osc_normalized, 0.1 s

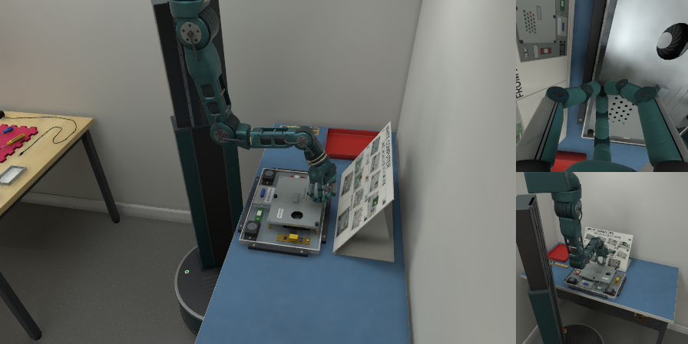R 287 319 78, 0 0 -100, -74 -67 0, 8, tips 0 -11 151, 11 6 151, -11 6 151. Base. Camera 1258 -176 1043, -76 21 -62, 30 95 -5

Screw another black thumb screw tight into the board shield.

[0.001, 0.001, 0.018, 0.000, 0.000, 0.000, 1.00, 0.000, 0.000, 0.000, 0.000, 0.000, 0.000, 0.000, 0.000, 0.000, 0.000, 0.000, 0.000]
